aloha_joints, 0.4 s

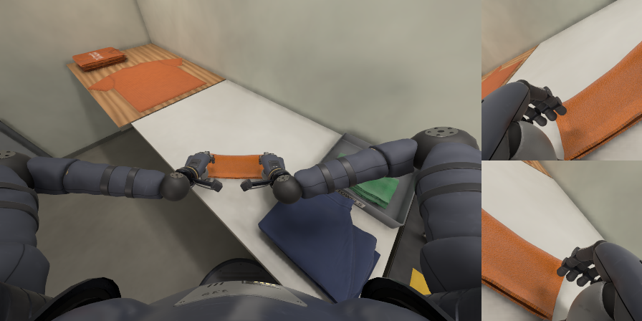R joints 84 36 -118 128 8 -81 112, 481 -87 49, 32 6 -95, 95 4 32, 58, tips 15 11 125, 21 83 125, 4 85 125, -13 85 122, -27 86 109. L joints 78 48 -112 130 3 -69 101, 485 122 49, 31 -9 -95, -94 13 -32, 58, tips 15 -11 125, 21 -84 126, 4 -85 125, -13 -84 122, -28 -86 109. Torso joints 659. Base. Head 0 52. Camera 126 0 564, 62 0 -78, 0 -100 0
[1.359, 0.843, -1.957, 2.261, 0.059, -1.209, 1.770, 0.61, 0.015, -0.011, 0.125, 0.021, -0.084, 0.126, 0.004, -0.085, 0.125, -0.013, -0.084, 0.122, -0.028, -0.086, 0.109, 1.460, 0.623, -2.065, 2.236, 0.143, -1.413, 1.963, 0.60, 0.015, 0.011, 0.125, 0.021, 0.083, 0.125, 0.004, 0.085, 0.125, -0.013, 0.085, 0.122, -0.027, 0.086, 0.109, 0.659, 0.000, 0.000, 0.000, 0.000, 0.901]

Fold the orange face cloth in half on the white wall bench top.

[1.429, 0.820, -1.956, 2.205, 0.290, -1.144, 1.695, 0.52, 0.015, -0.015, 0.125, 0.021, -0.081, 0.126, 0.004, -0.082, 0.125, -0.013, -0.082, 0.122, -0.028, -0.084, 0.109, 1.490, 0.631, -2.027, 2.185, 0.328, -1.306, 1.896, 0.52, 0.015, 0.015, 0.125, 0.021, 0.079, 0.125, 0.004, 0.082, 0.125, -0.013, 0.082, 0.122, -0.027, 0.084, 0.109, 0.659, 0.000, 0.000, 0.000, -0.001, 0.901]
